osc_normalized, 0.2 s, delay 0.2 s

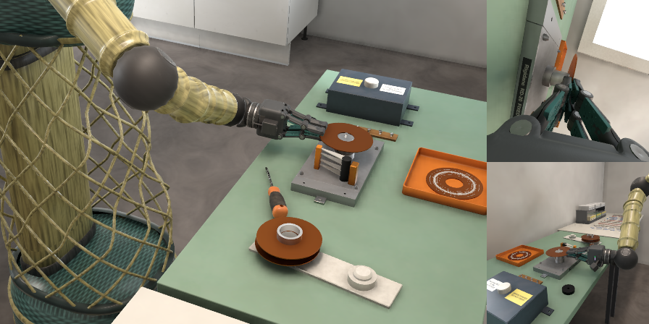R 718 -7 899, 99 10 -6, 6 0 100, 2. Camera 1088 -1362 1701, -32 78 -54, 92 40 3

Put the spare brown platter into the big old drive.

[0.002, -0.003, -0.022, 0.000, 0.000, 0.000, 1.00]
